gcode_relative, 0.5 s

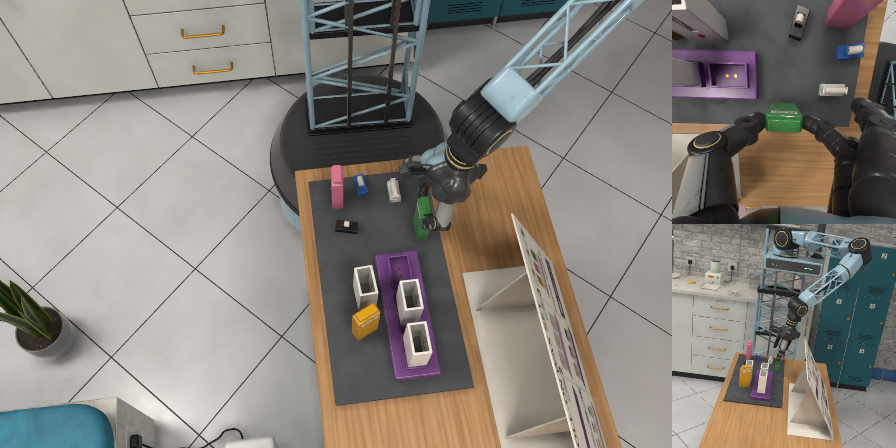R 569 52 112, 1 -21 -98, -100 0 -1, 45, tips 0 -35 176, 30 95 176, 0 33 178, -30 103 174. Camera 1148 -178 1229, -45 3 -89, 9 100 -1

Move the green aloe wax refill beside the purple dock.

G91 G1 X-0.5 Y0.2 Z-0.2 A0.0 B0.0 C0.0 S47.6
M100 (thumb) 0.0 -10.8 2.1
M100 (middle) 0.0 15.8 3.6
M100 (ring) 0.0 -5.0 3.8
